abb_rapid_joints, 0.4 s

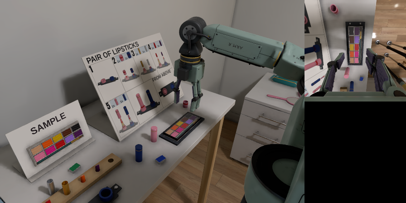R joints 94 112 -74 103 -65 99 103, 584 -280 114, 0 -1 -100, -100 -1 0, 60. Torso joints 575. Base. Camera 244 354 529, 52 -68 -51, -78 -62 2
MoveAbsJ [94.4,112.0,-74.3,103.0,-65.1,99.4,103.4], vmax, fine, tool0;
g_MoveTo 60.2;
Set_torso [574.7];
Set_base [0.0,0.0,0.0];

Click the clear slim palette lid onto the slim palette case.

Stop;
